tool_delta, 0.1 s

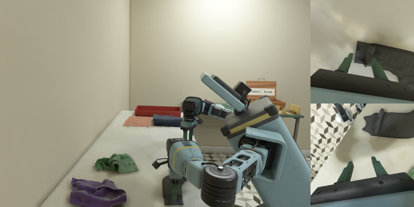R 208 457 1271, 1 100 0, -61 0 -79, 54. L 95 552 871, 0 100 -1, 2 1 100, 54. Base. Camera 597, 0 19 98, 100 -3 0

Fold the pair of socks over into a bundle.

R501505500500500500500 L500500499501500500500 B500500500
